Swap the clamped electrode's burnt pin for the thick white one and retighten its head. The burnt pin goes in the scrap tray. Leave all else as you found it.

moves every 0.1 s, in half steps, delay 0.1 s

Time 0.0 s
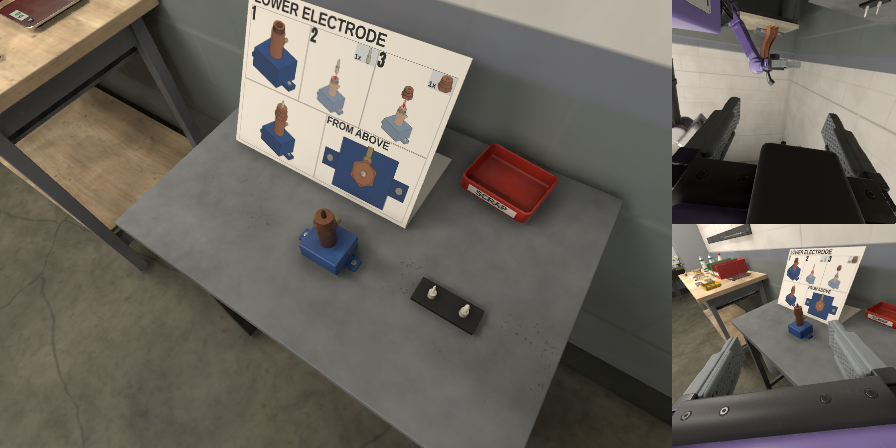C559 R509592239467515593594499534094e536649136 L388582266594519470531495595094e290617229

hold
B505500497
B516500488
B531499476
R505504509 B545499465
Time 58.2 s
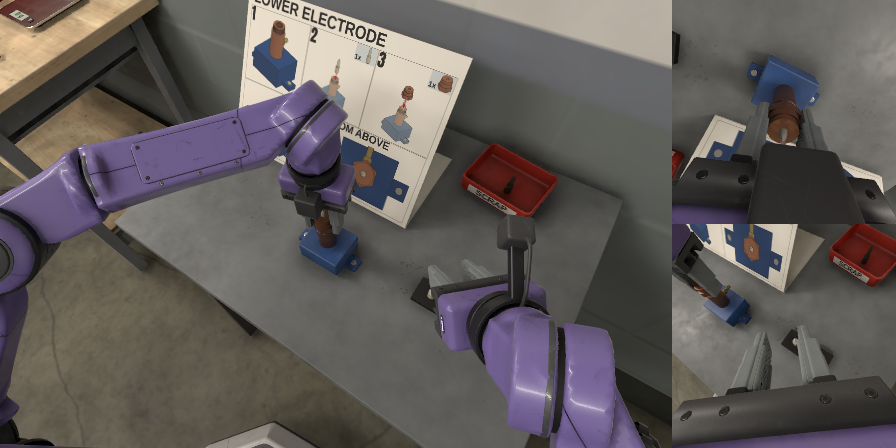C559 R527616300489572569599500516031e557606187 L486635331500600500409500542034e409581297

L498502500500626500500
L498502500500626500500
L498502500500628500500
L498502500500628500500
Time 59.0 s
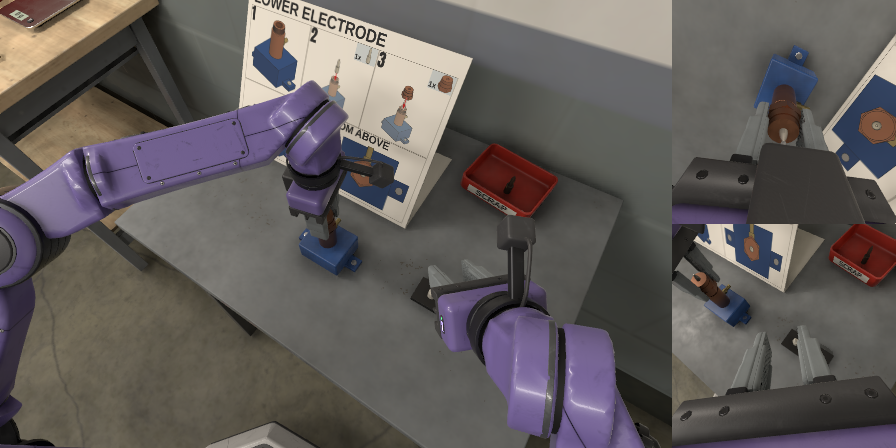C559 R527616299489572569599500516031e557606187 L486635331500600500545500589034e408584300

L498502500500628500500
L498502500500628500500
L498502502500618500500
L498500502500582500500
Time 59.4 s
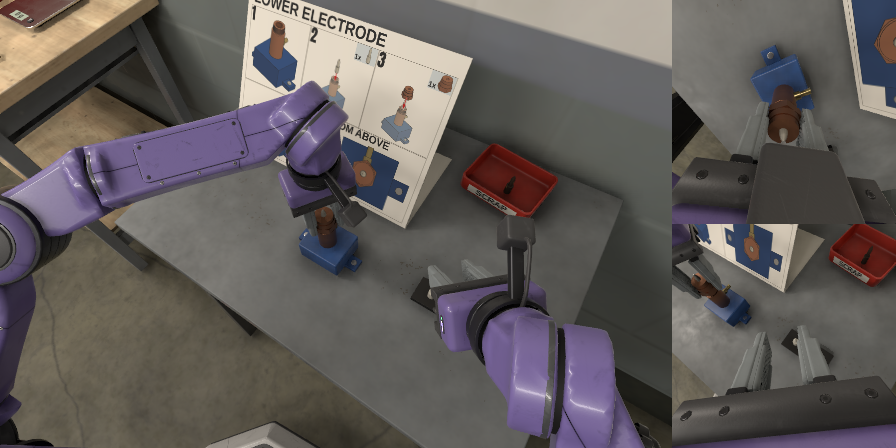C559 R527616299489572569599500516031e557606187 L486635330500600500596500528034e408584301

hold
hold
hold
hold
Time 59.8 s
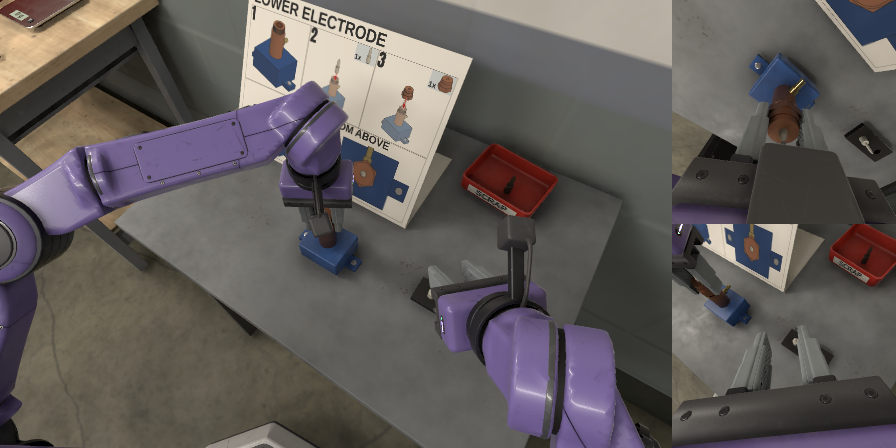C559 R527616299489572569599500516031e557606187 L486635330500600500600500493034e407585301

L498502500500500500515
L498502500500500500512
hold
hold
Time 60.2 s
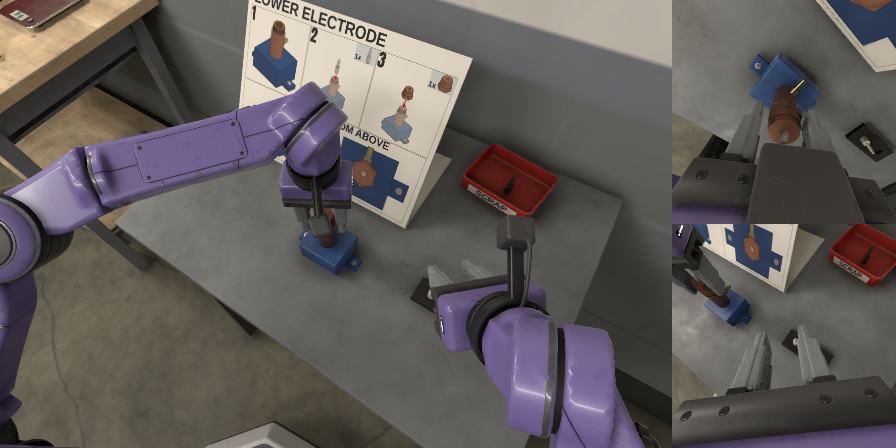C559 R527616300489572569599500516031e557606187 L486636330500600500600500492046e407585301

L500498500500474500500
L500498500500432500500
L500498500500394500500
L500500500500376500500e504492490
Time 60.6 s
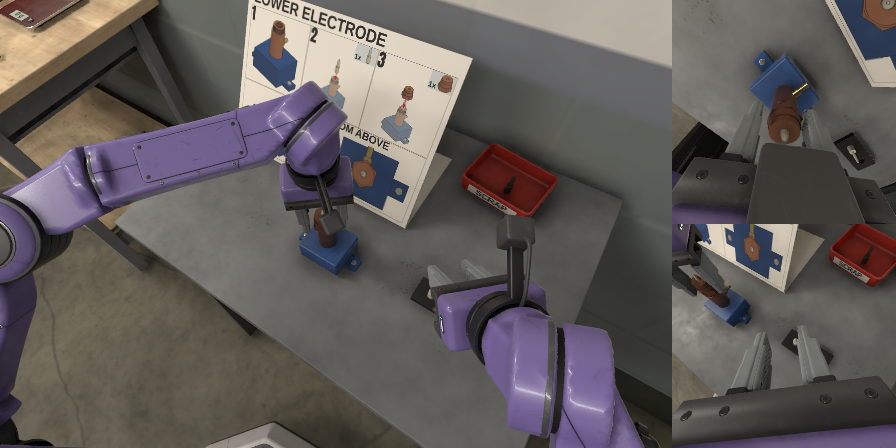C559 R527616300489572569599500516031e557606187 L486635331500600500598500518046e407585301

L500500500500372500500
L500500500500372500500
L500498500502372500500
L500500500502372500500
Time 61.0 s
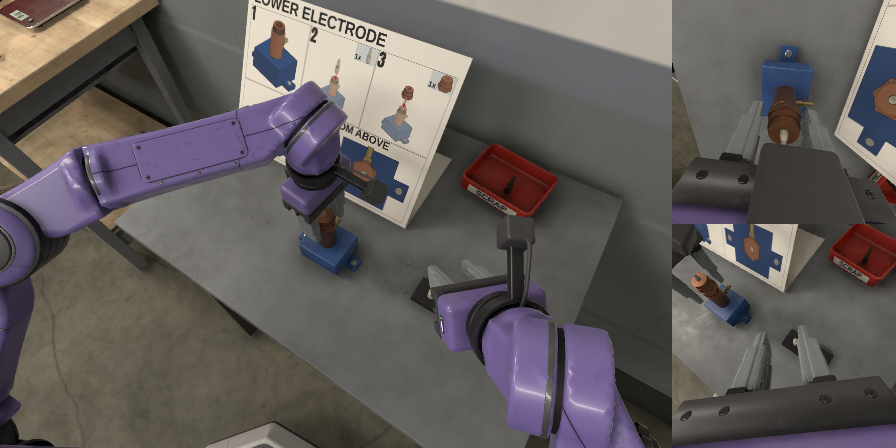C559 R527616299489572569599500516031e557606187 L486635331500600500555500583046e408584300

L500500500500372500500
L500500500500372500500
L500498500500372500500e502490488
L500498500500372500500
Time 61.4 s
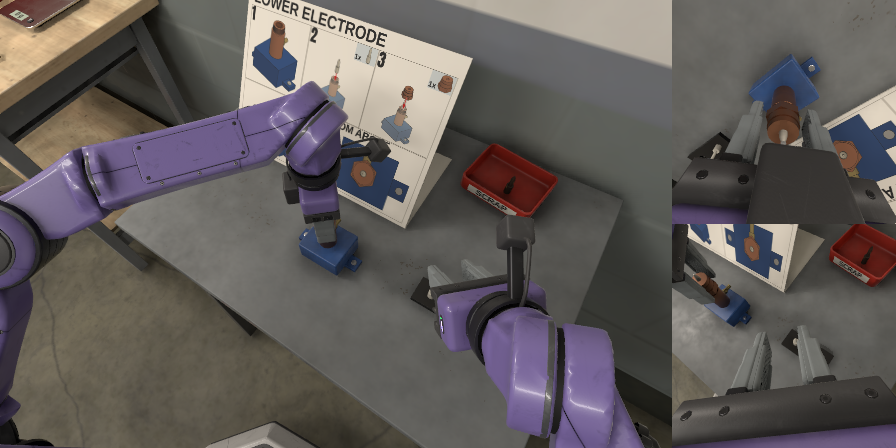C559 R527616300489572569599500516031e557606187 L486636331500600500477500597046e408583299

L498498500500372500500
L500500500500372500500
L500500500500372500500
L500500500500372500500e504490487
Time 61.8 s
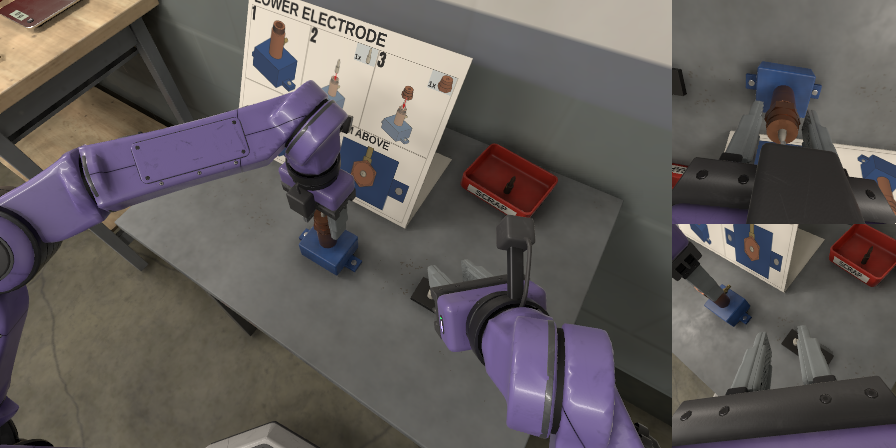C559 R527616300489572569599500516031e557606187 L486635331500600500414500550046e409581297

L498498500502372500500
L498498500500372500500
L500500500500396500500
L500500500500440500500
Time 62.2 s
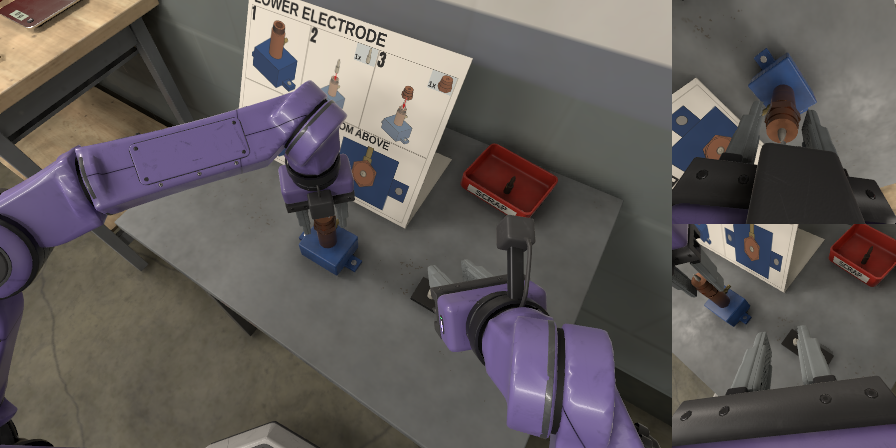C559 R527616299489572569599500516031e557606187 L486635331500600500404500472046e410580295

hold
L500500500500496500500
L500500500500500500460
L500500500500500500460
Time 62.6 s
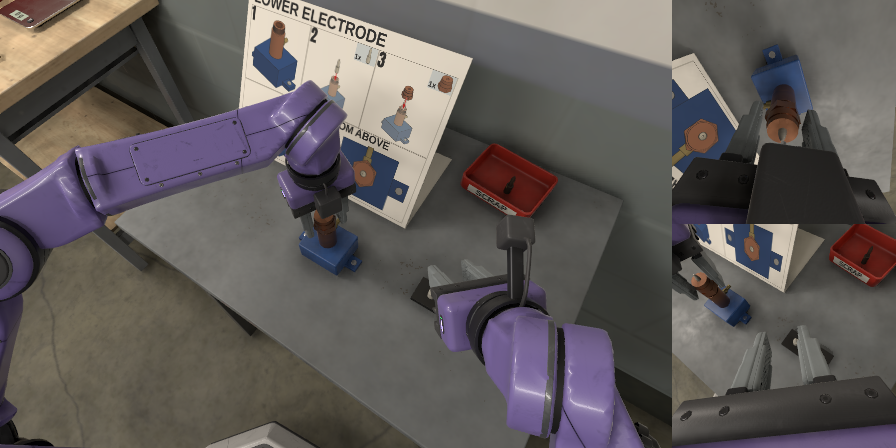C559 R527616299489572569599500516031e557606187 L486635331500600500410500456044e410579294

L498500498500500500465
hold
L498500498500524500500
L498500498500568500500
L498500498500606500500
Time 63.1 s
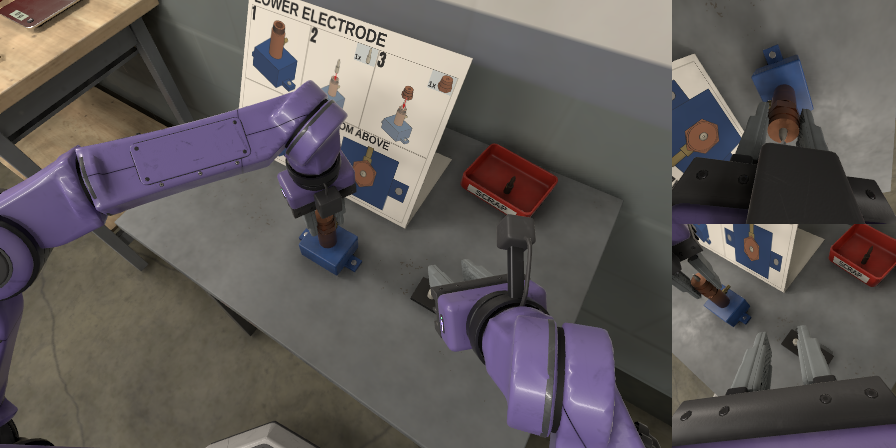C559 R527616300489572569599500516031e557606187 L486635331500600500409500459034e410579294

L498500498500624500500
L498500498500630500500e497508508
L498500498500630500500
L498500500500630500500
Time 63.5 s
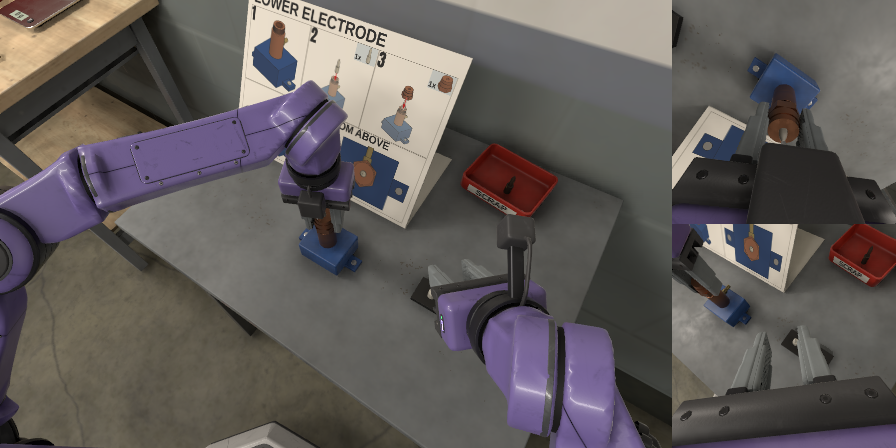C559 R527616300489572569599500516031e557606187 L486635331500600500404500529034e409581296

L498500500500630500500
L498500500500630500500
L498500500500630500500
L498500500500628500500
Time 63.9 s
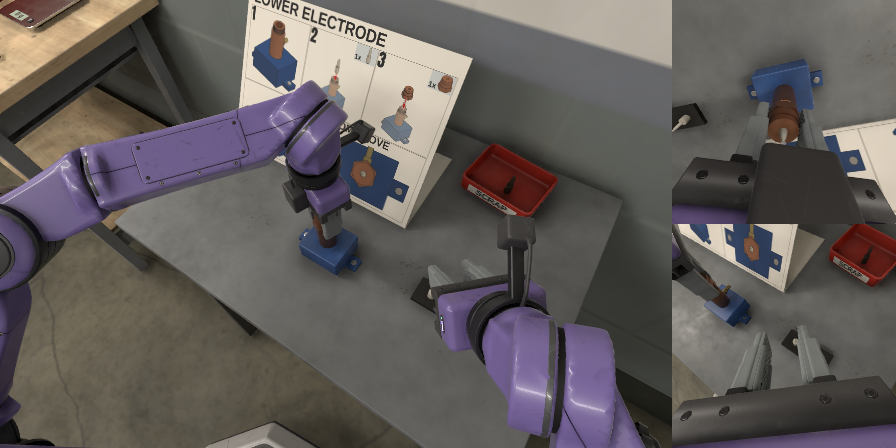C559 R527616300489572569599500516031e557606187 L486635331500600500456500590034e408583298

L498500500502628500500e497502504
L498500500502628500500
L498500500502628500500
L498500500502628500500
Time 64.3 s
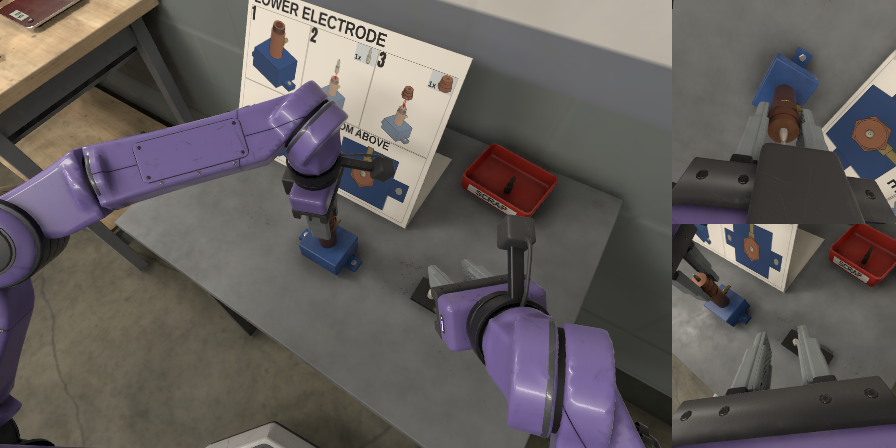C559 R527616300489572569599500516031e557606187 L486635331500600500535500594034e408584299

L498500500500628500500
L498500500500628500500
L498500500500628500500
L498500502500604500500
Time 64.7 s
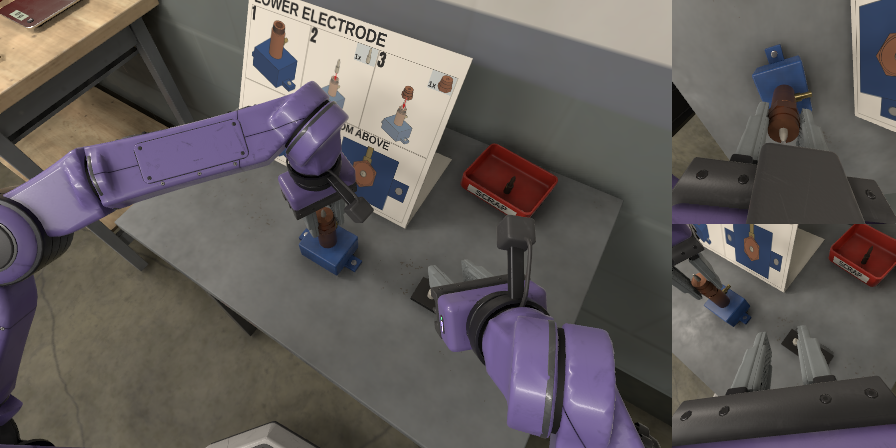C559 R527616300489572569599500516031e557606187 L486635330500600500592500539034e408585301

L498500502500562500500
hold
hold
hold
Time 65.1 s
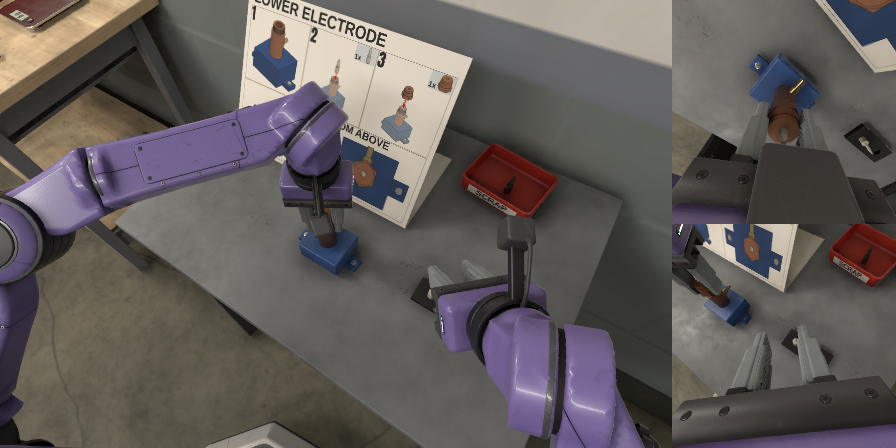C559 R527616299489572569599500516031e557606187 L486635330500600500600500492034e407586301

L498500502500498500514
L498500502500498500512
hold
hold
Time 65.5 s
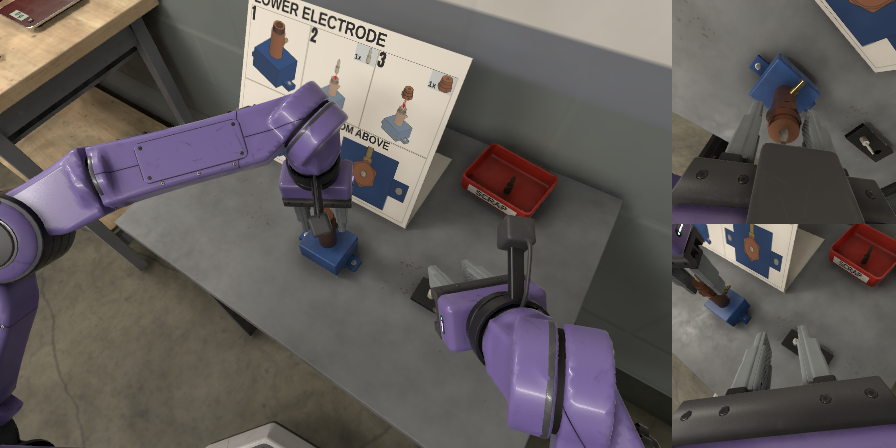C559 R527616299489572569599500516031e557606187 L486635331500600500600500493046e407586301

L500500498500492500500
L500500498500454500500e501492494
L500500500500410500500
L500498500500380500500
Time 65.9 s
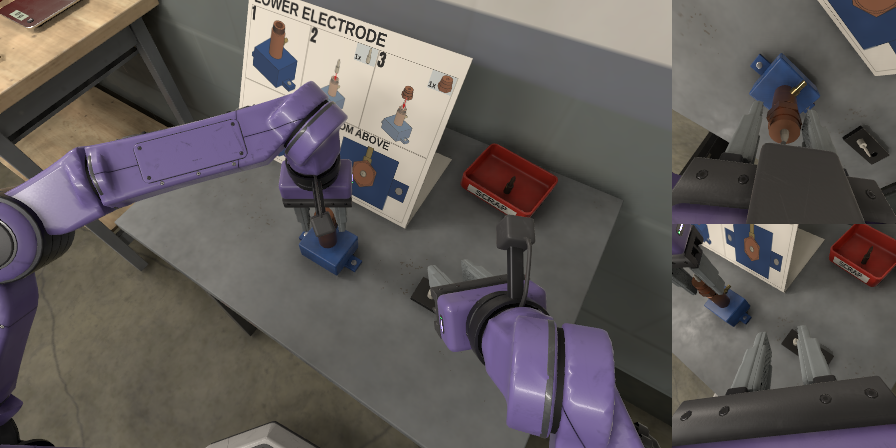C559 R527616300489572569599500516031e557606187 L486636331500600500600500502046e407585301

L500498500500370500500
L500498500500368500500
L500500500500368500500
L500500500500368500500e502490490
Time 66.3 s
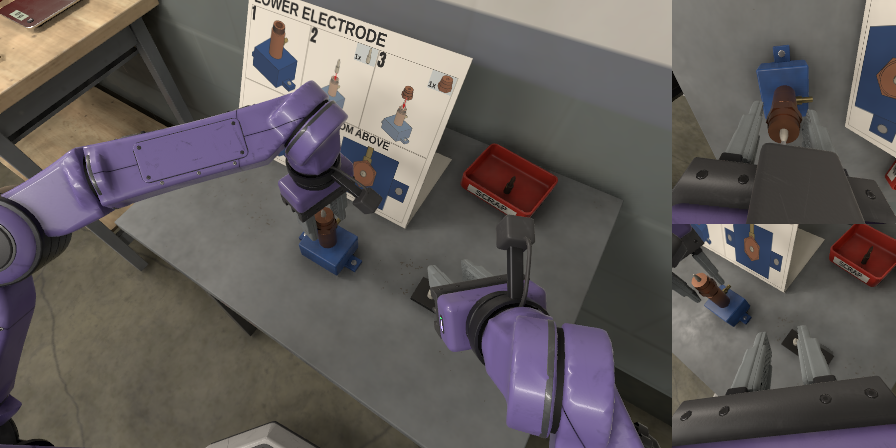C559 R527616300489572569599500516031e557606187 L486635331500600500570500572046e408584300

L500500500500368500500
L500500500502368500500
L500500500502368500500
L500500500500368500500
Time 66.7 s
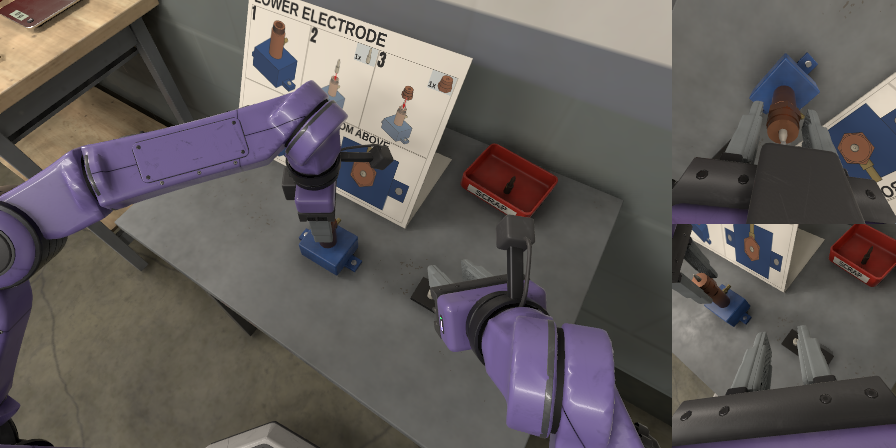C559 R527616300489572569599500516031e557606187 L486635331500600500493500600046e408583299

L500500500500368498500
L500500500500368500500
L498500498500368500500e504490487
L498500500500368500500
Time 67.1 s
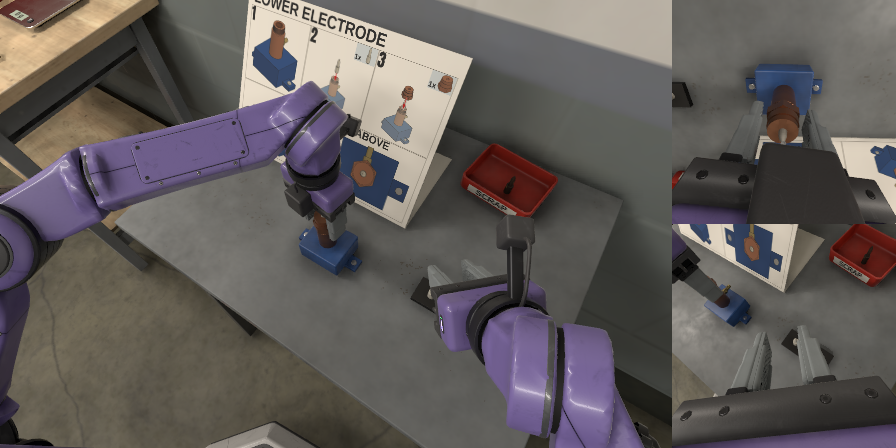C559 R527616300489572569599500516031e557606187 L486635331500600500421500561046e409582298

L500498500500368500500
L500498500500368500500
L500500500500368500500
L500500500500370500500e507488483
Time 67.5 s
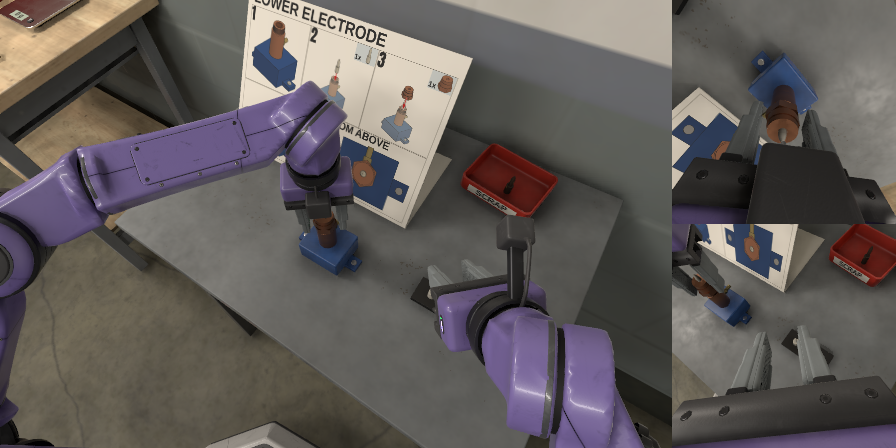C559 R527616299489572569599500516031e557606187 L486635331500600500402500482046e410580295

L500500500500376500500
L500500500500416500500
L500500500500458500500
hold
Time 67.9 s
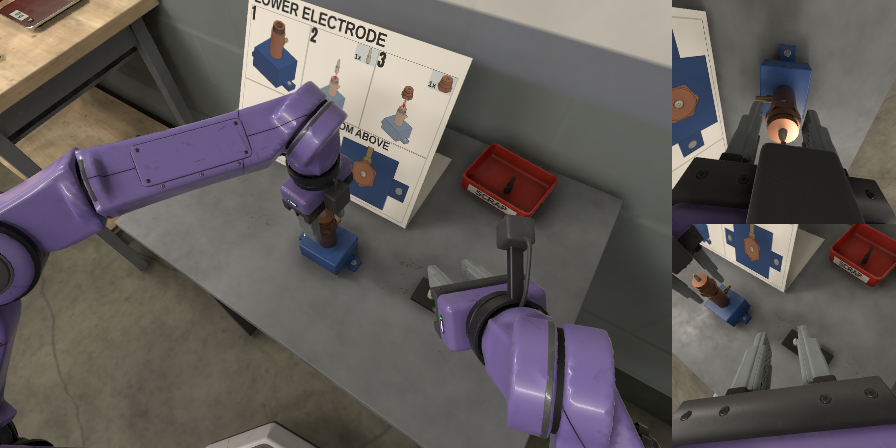C559 R527615299489572569599500516031e557606187 L486635331500600500440500420046e411578293

L498500500500498500460
L498500500500502500460
L500498498500502500465
hold
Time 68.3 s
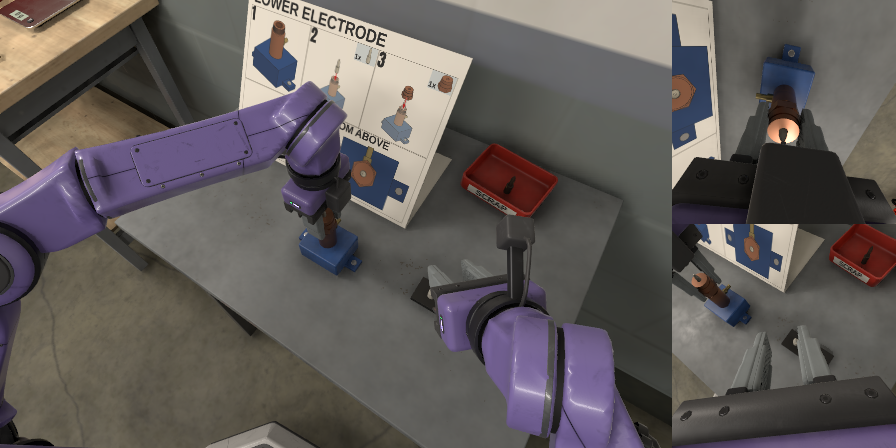C559 R527616300489572569599500516031e557606187 L486636331500600500444500417035e411578293

L500498498500508500500
L500500498500546500500
L500500498500590500500
L500500498500620500500
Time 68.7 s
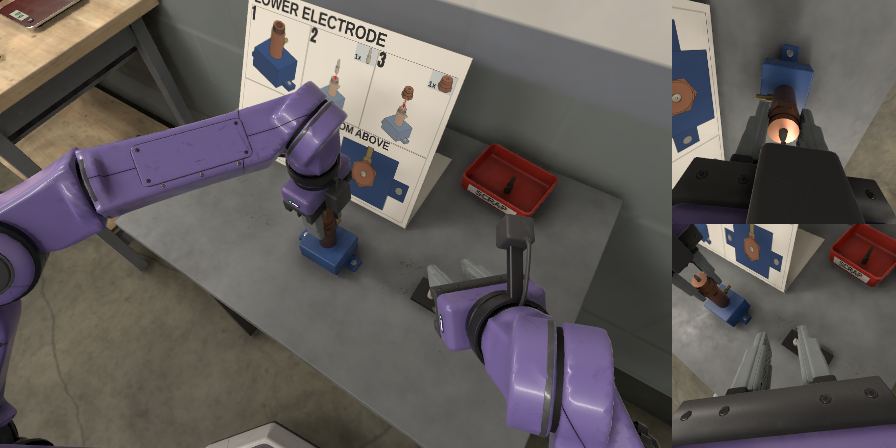C559 R527616300489572569599500516031e557606187 L486636331500600500437500423034e411579293

L498500498500632500500
L498500498500634500500
L498500498500632500500e497506508
L498500498500632500500
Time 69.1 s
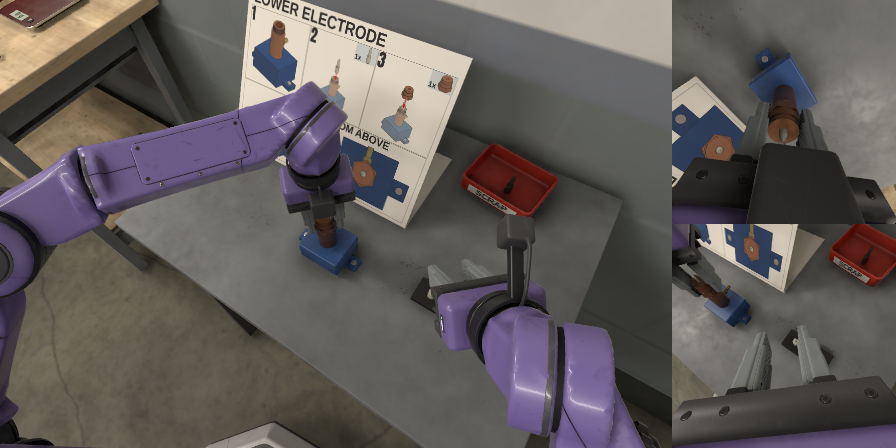C559 R527616300489572569599500516031e557606187 L486636331500600500400500490034e409580296

L498500498500632500500
L498500498500632500500
L498500498500632500500
L498500500500634500500
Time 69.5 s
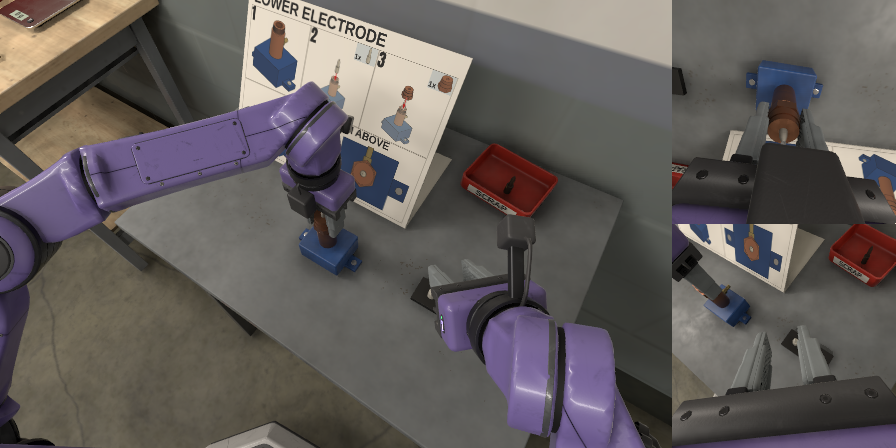C559 R527616300489572569599500516031e557606187 L486636331500600500426500567034e409582297

L496500499500634500500
L496500499500632500500
L496500499500632500500e499502504
L496500499502632500500
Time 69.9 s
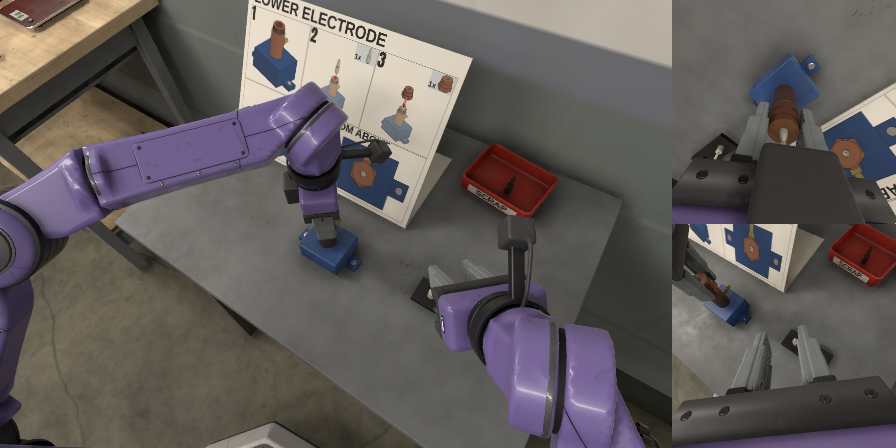C559 R527616300489572569599500516031e557606187 L486636331500600500501500600034e408583300

L498500500502632500500
L498500500502632500500
L498500500500632500500
L498500502500632500500
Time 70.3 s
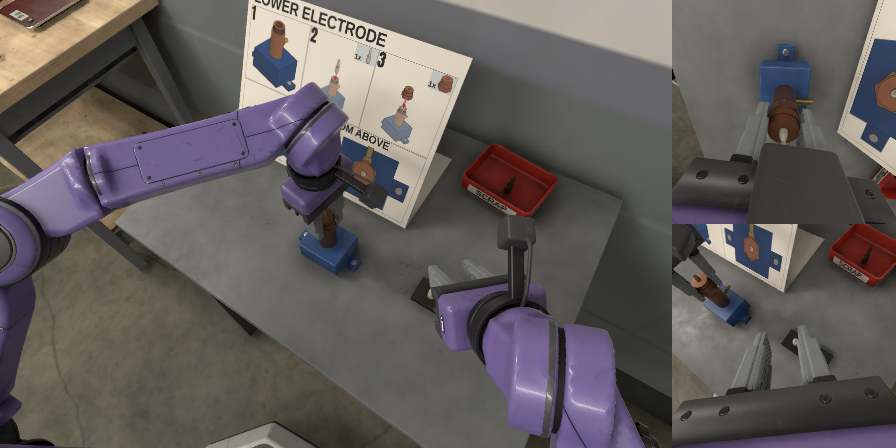C559 R527616300489572569599500516031e557606187 L486636330500600500575500566034e408584300

L498500502500624500500
L498500502500586500500
hold
hold
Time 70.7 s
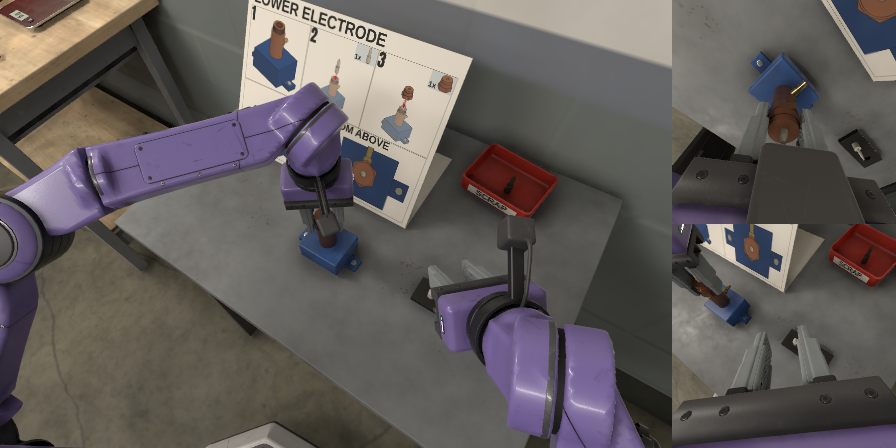C559 R527616299489572569599500516031e557606187 L486636330500600500600500497034e407585301

hold
hold
L498498502500500500514
L498498502500500500512
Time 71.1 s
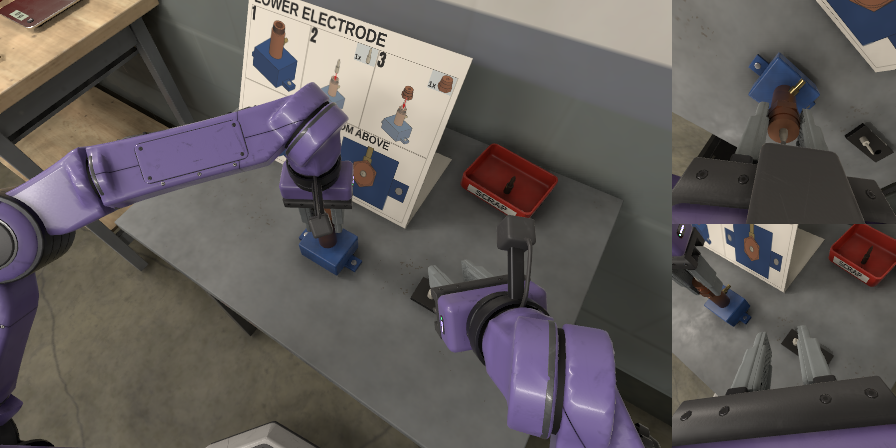C559 R527616299489572569599500516031e557606187 L486636330500600500600500492034e407585301

hold
L500500500
L500500498500474500500
L500500498500430500500
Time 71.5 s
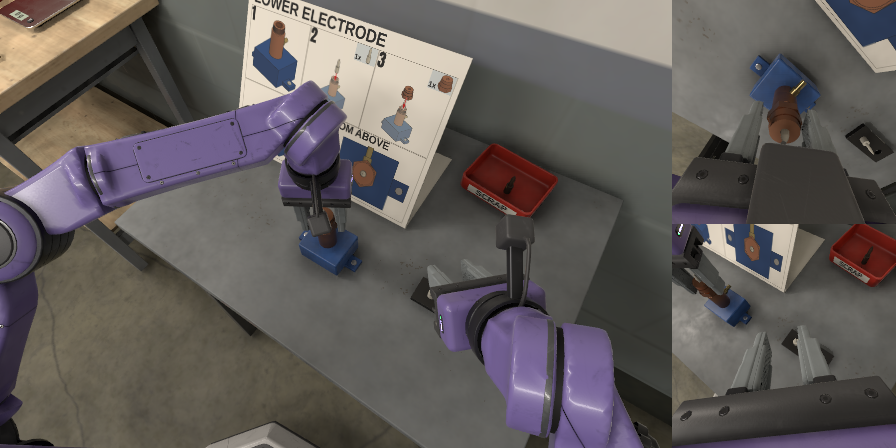C559 R527616300489572569599500516031e557606187 L486636331500600500600500493046e407585301

L500500500500392500500e501492492
L500500500500374500500
L500500500500368500500
L500500500500368500500
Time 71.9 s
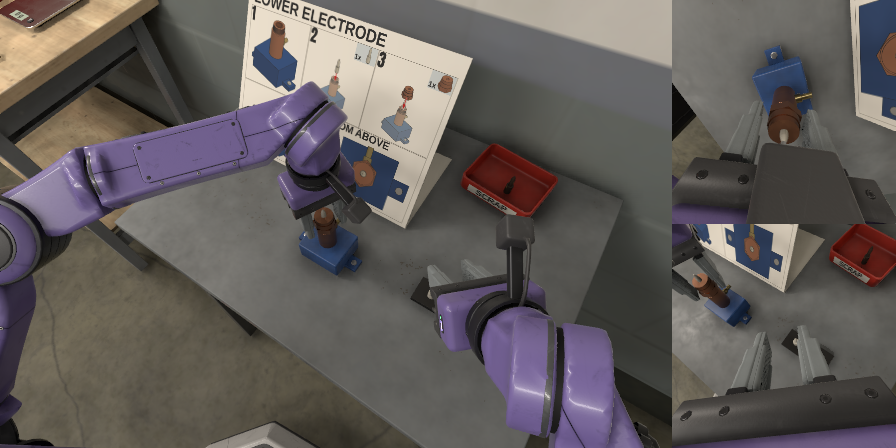C559 R527616300489572569599500516031e557606187 L486636331500600500583500556046e408584300

L500500500500368500500
L500500500500368500500
L500500500500368500500e502490490
L500500500500368500500
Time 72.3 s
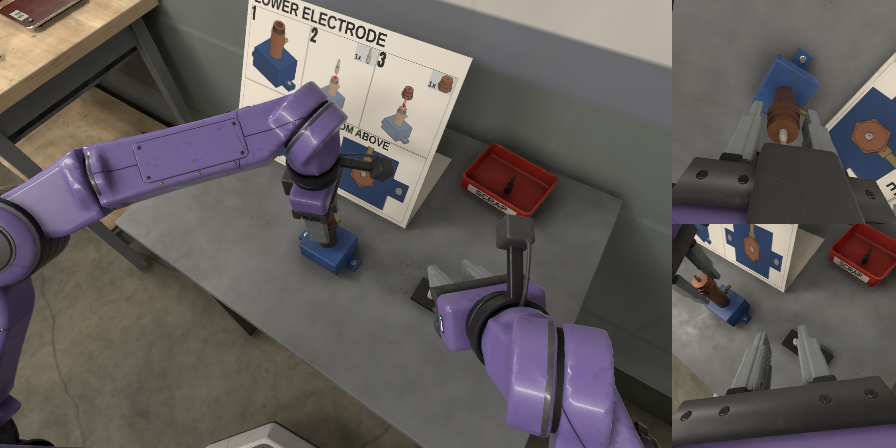C559 R527616300489572569599500516031e557606187 L486636331500600500514500599046e408584300

L500500500500368500500
L500498500500368500500
L498498500502368500500
L498500500500368500500
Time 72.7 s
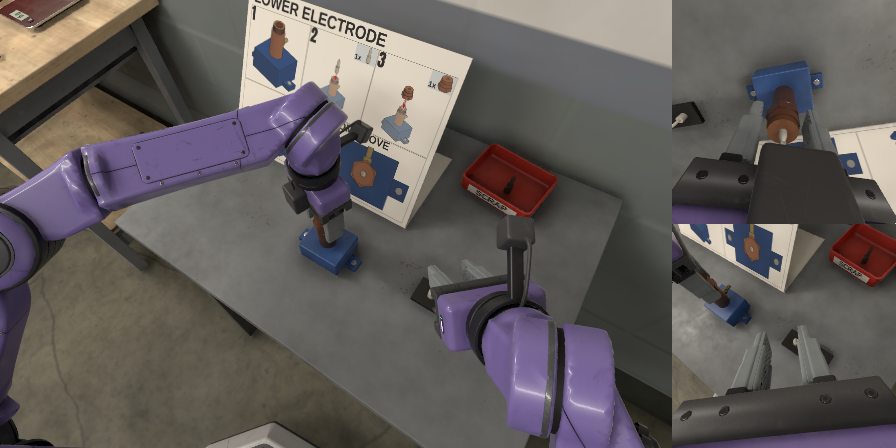C559 R527616300489572569599500516031e557606187 L486636331500600500436500576046e408582298

L500500498500368500500e506490487
L500500500500368500500
L500498500500368500500
L500500500500368500500
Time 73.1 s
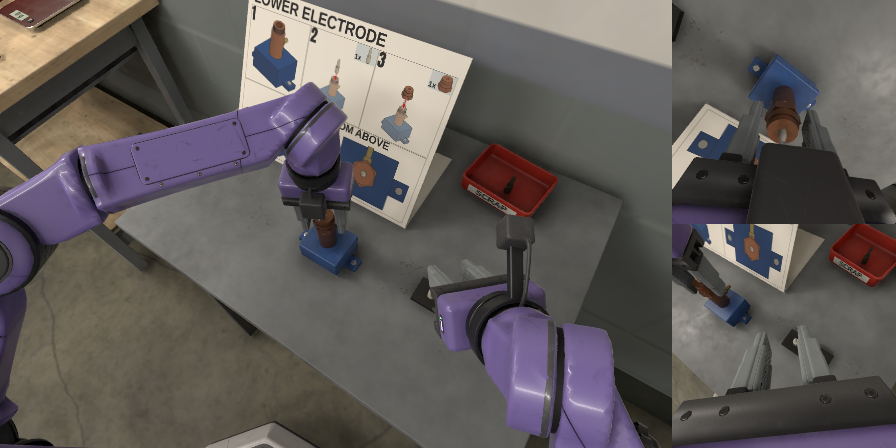C559 R527616300489572569599500516031e557606187 L486636331500600500400500503046e409581296

L500500500500368500500
L500500500500368500500e509490483
L500500500500394500500
L500500500500438500500
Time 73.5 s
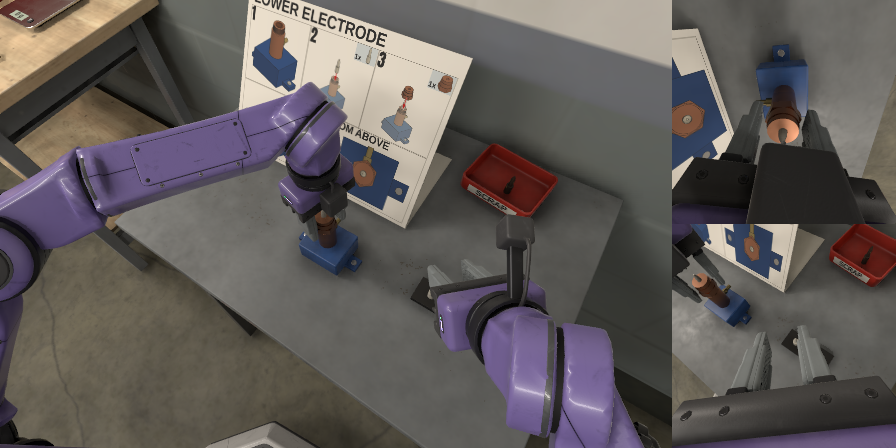C559 R527616300489572569599500516031e557606187 L486636331500600500430500428046e410579294

hold
hold
L498500500500500500460
L498500500500502500460
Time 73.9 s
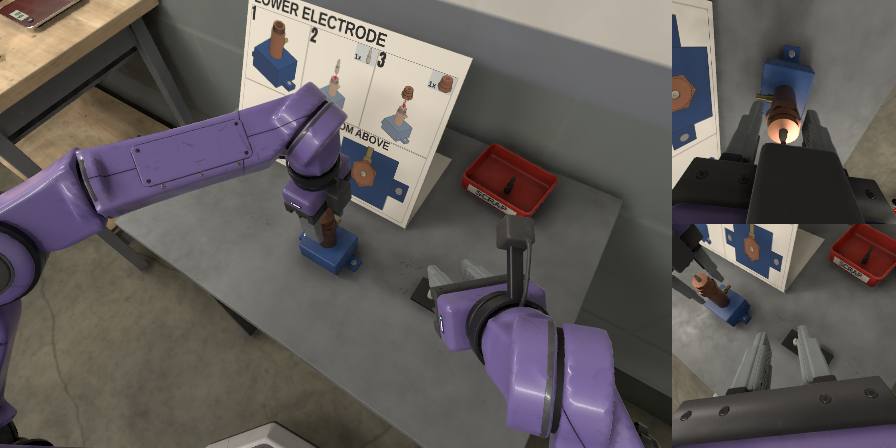C559 R527616300489572569599500516031e557606187 L486636331500600500444500417046e411579293

L500498500500502500462
hold
L500498500500524500500
L500498500500568500500
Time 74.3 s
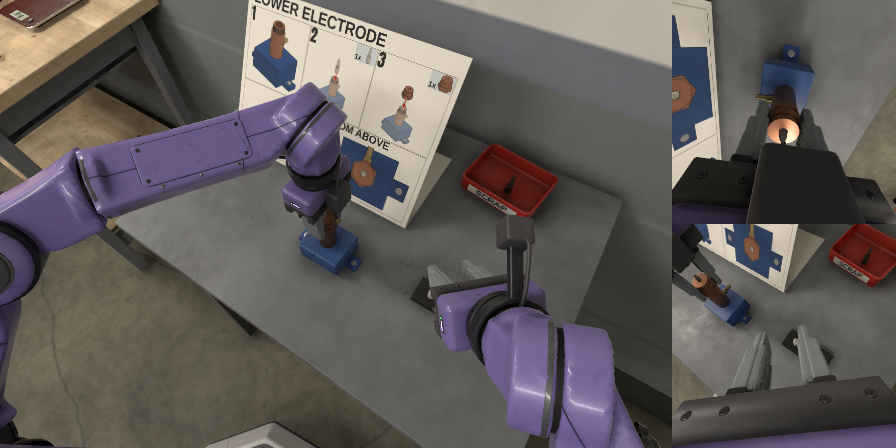C559 R527616300489572569599500516031e557606187 L486636331500600500443500418034e411579293

L500498500500608500500
L498500498500628500500
L498500498500632500500
L498498498500632500500
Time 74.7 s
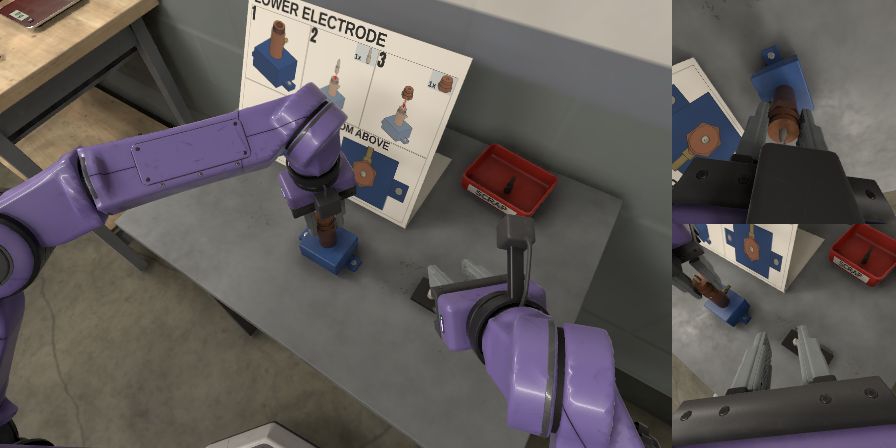C559 R527616300489572569599500516031e557606187 L486636331500600500405500470034e410580295

L498498498500632500500e499506506
L498498498500632500500
L498498498500632500500
L498498498500632500500
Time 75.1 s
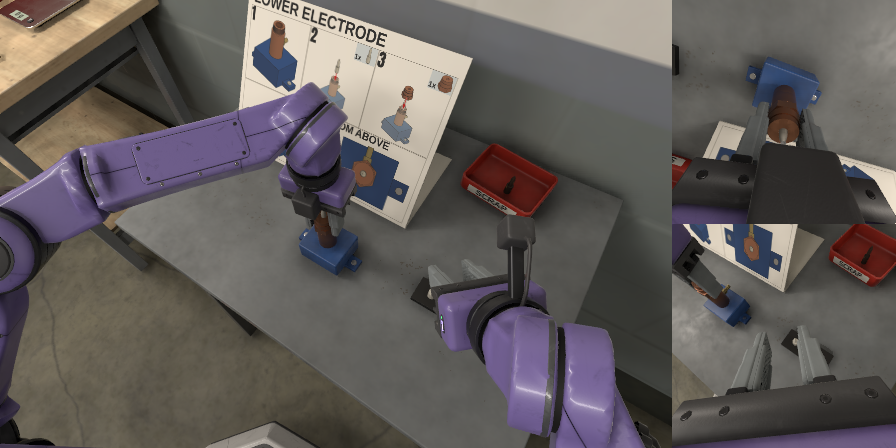C559 R527616300489572569599500516031e557606187 L486636331500600500414500551034e409581297

L498498500500632500500
L498498500500632500500
L498498500500632500500
L496498499502632500500
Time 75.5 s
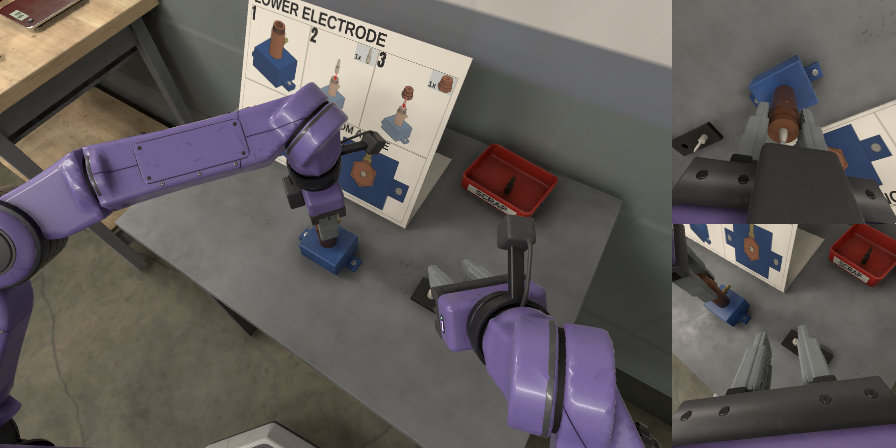C559 R527616300489572569599500516031e557606187 L486636331500600500480500598034e408583299

L496498499502632500500e498500502
L498498500502632500500
L498498500502632500500
L498498500500632500500
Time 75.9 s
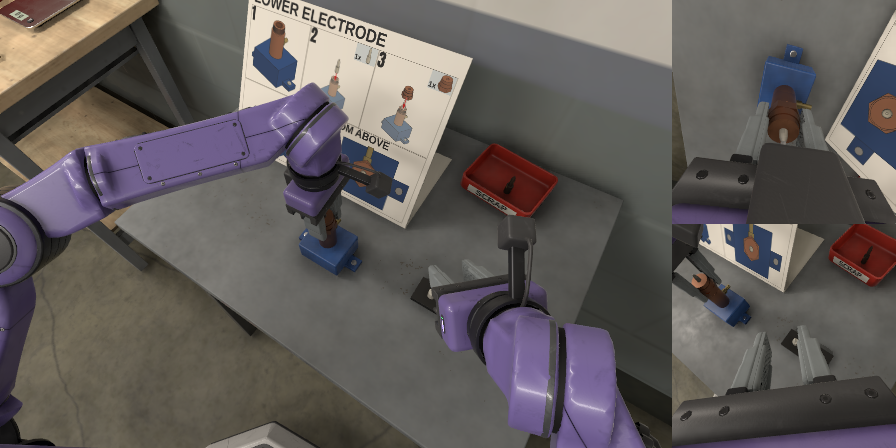C559 R527616300489572569599500516031e557606187 L486636330500600500560500580034e408584300

L498498500500632500500
L498498502500632500500
L498498502500606500500
L498498502500562500500
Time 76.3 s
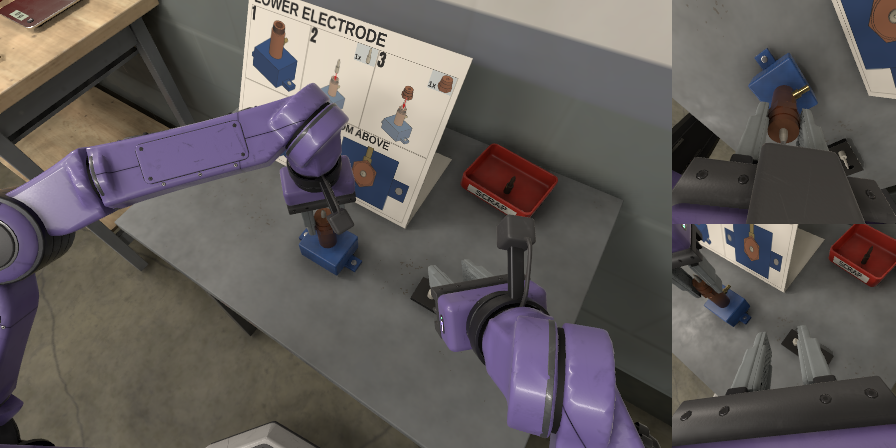C559 R527616300489572569599500516031e557606187 L486636330500600500599500510034e407585301

hold
hold
hold
L498498502500498500514
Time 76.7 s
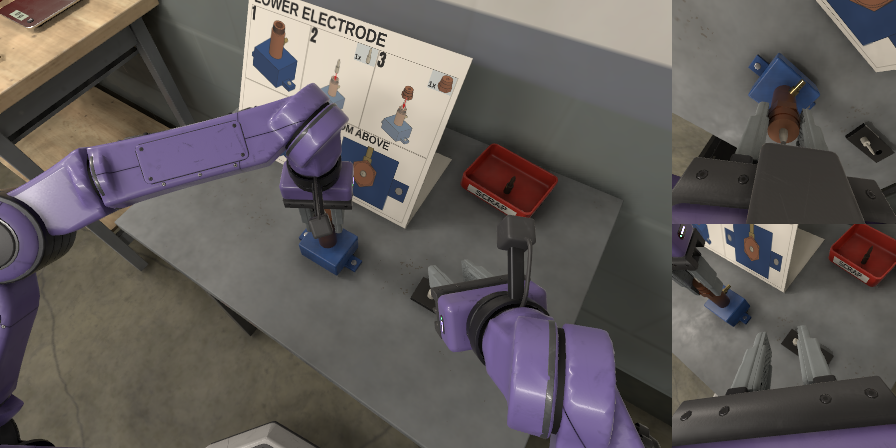C559 R527616299489572569599500516031e557606187 L486636330500600500600500492034e407586302

L498498502500498500512
hold
L500502498500500500500
L502502498500492500500
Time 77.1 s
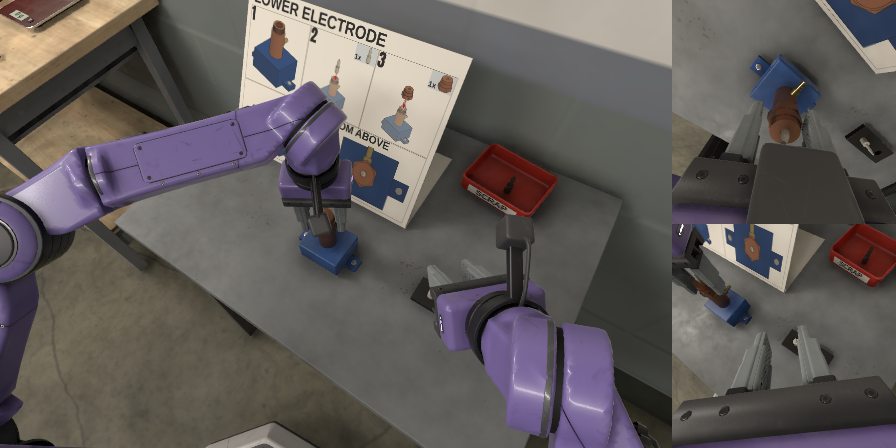C559 R527616300489572569599500516031e557606187 L486636331500600500600500493046e407586302

L500500498500454500500
L500500500500410500500e501492494
L500500500500380500500
L500500500500370500500
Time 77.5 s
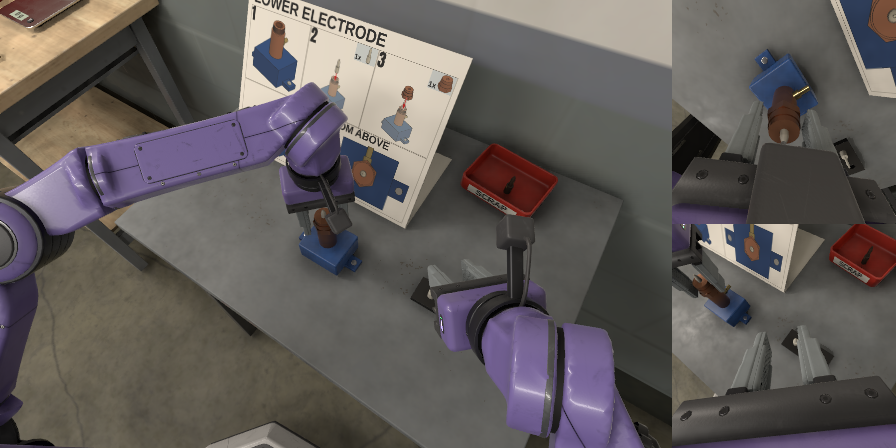C559 R527616300489572569599500516031e557606187 L486636331500600500596500528046e407585301

L500500500500368500500
L498498500500368500500
L498498500500368500500
L500500500500368500500e502490490
